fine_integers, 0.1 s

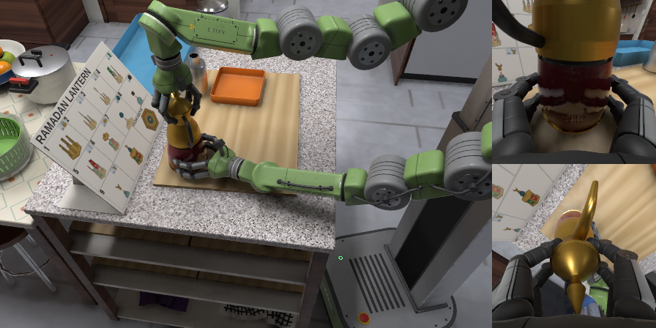R 691 -229 202, -1 0 -100, -89 -45 1, 33, tips 19 -24 145, 18 26 146, -18 27 146, -18 -25 145. L 682 -221 53, 75 -65 -14, -65 -76 0, 100, tips 18 58 148, 18 -58 147, -18 -59 147, -18 59 147. Base. Camera 652 572 879, -11 -65 -75, -98 19 -2
69077,-22931,20245,26722,-16410,-70,3349,1912,-2371,14485,1842,2578,14585,-1842,2689,14578,-1842,-2483,14499,68186,-22115,5350,19470,-7273,16973,9974,1820,5791,14780,1842,-5783,14697,-1842,-5919,14693,-1842,5908,14704,0,0,0

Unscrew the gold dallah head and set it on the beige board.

69130,-22928,20536,29908,-9692,35,1888,1831,329,13289,1842,-1572,12447,-1842,-1535,12349,-1842,1488,12431,68216,-22157,5280,19509,-7252,16890,8487,1818,2574,14681,1942,-492,13894,-1742,-519,13892,-1742,6,13695,10,-12,0
